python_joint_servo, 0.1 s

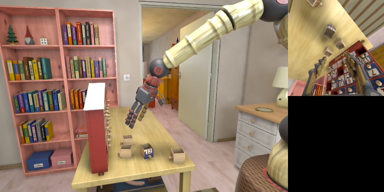R joints 28 0 24 100 -17 31 31, 558 -328 192, 32 -34 -88, 72 69 -1, 70. Torso joints 62. Base. Camera 650 369 448, -19 -96 -19, -98 20 -2
arm.servo_j([0.489, -0.006, 0.417, 1.742, -0.300, 0.543, 0.534])
arm.gripper.move(0.070)
torso.move(0.062)
base.move(0.000, 0.000, 0.000)

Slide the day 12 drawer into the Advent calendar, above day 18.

arm.servo_j([0.426, -0.043, 0.473, 1.761, -0.511, 0.573, 0.917])
